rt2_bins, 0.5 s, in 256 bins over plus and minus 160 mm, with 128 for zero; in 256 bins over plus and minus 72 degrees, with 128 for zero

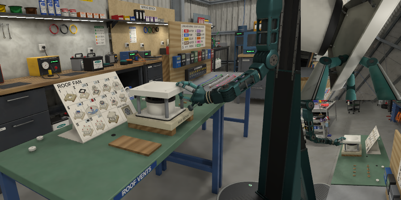R 448 -163 1007, 61 -68 41, -28 30 91, 2, tips 0 -14 150, 6 3 148, -6 3 148. Base. Camera 928 851 1233, -30 -92 -26, -94 32 -6

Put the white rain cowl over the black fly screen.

0 128 128 118 128 126 129 251 128 128 128 128 128 128 128 128 128 128 128 128
